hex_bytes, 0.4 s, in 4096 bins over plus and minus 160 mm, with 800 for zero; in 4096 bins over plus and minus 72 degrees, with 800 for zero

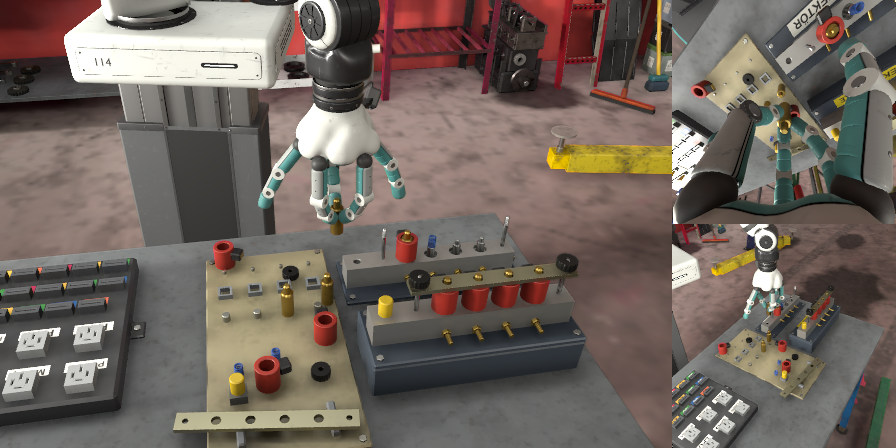R 3 452 672, 0 100 0, 15 0 -99, 13, tips 0 -14 146, 90 -29 144, 9 12 146, -9 12 147, -91 -30 145. Camera 1477, 0 58 82, 100 -1 0

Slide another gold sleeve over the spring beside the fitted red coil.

CD16BD84C7F98017DCFFF800800800800800800800800800800800800800800800
